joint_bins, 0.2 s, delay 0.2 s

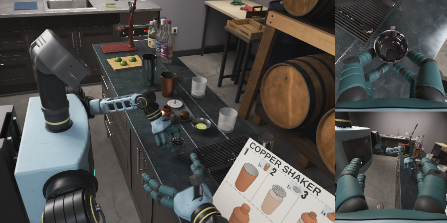R joints 12 43 21 124 -38 90 -136, 306 -184 308, -19 98 -7, 98 20 10, 112, tips 19 -66 131, 19 66 131, -19 66 131, -19 -66 131. L joints 3 50 -4 131 -114 75 -102, 444 189 54, 42 -49 -76, -75 -66 1, 37, tips 19 26 131, 19 -27 131, -19 -11 127, -19 11 127. Torso joints 718. Base. Camera 131 -642 812, 27 79 -55, 96 -28 6

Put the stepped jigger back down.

128 128 128 128 128 128 128 255 128 128 128 128 128 128 128 128 128 128 128 128 127 128 128 128 128 127 127 50 128 133 129 128 120 130 128 127 128 128 128 128 128 128 128 128
